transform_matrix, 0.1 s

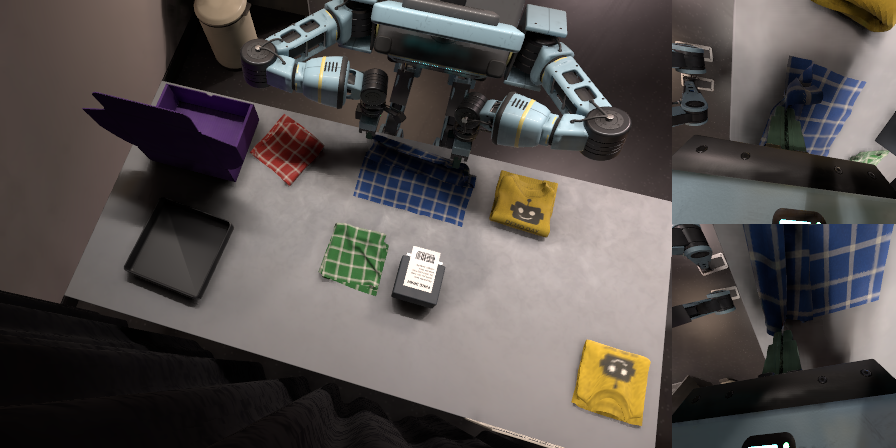R 355 -139 864, 12 0 -99, 99 1 12, 1. L 374 130 853, 26 6 -96, 97 0 26, 2. Base. Camera 1026 4 2142, -28 -12 -95, -28 96 -4
right matrix: -0.009 0.992 0.123 0.355 1.000 0.008 0.005 -0.139 0.004 0.123 -0.992 0.864; gripper: 0.001
left matrix: -0.015 0.965 0.261 0.374 0.998 0.000 0.060 0.130 0.058 0.261 -0.964 0.853; gripper: 0.002
base: 0.000 0.000 0.000

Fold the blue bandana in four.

right matrix: -0.008 0.991 0.132 0.349 1.000 0.008 0.001 -0.139 0.000 0.132 -0.991 0.857; gripper: 0.000
left matrix: -0.021 0.963 0.268 0.370 0.998 0.003 0.068 0.130 0.065 0.269 -0.961 0.847; gripper: 0.003
